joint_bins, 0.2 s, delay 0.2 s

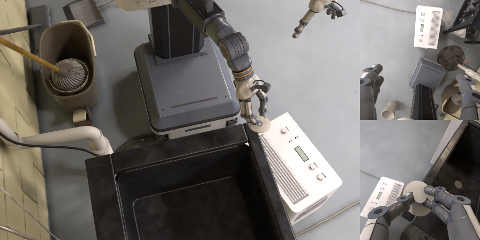R joints -17 97 150 4 -58 68, 723 61 1055, 60 22 -77, 55 -81 20, 10, tips 0 -15 145, 12 15 146, -12 9 145. L joints 17 113 73 -1 -113 92, 468 322 1118, 0 0 -100, 33 -94 0, 126, tips 0 75 145, 12 -74 147, -12 -74 147. Torso joints 658. Camera 1268 -297 2259, -44 9 -89, 24 97 -2

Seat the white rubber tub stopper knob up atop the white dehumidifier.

117 118 136 124 140 132 0 128 128 128 128 128 128 128 128 128 128 128 128 128 128 128 255 128 128 128 128 128 128 128 128 128 128
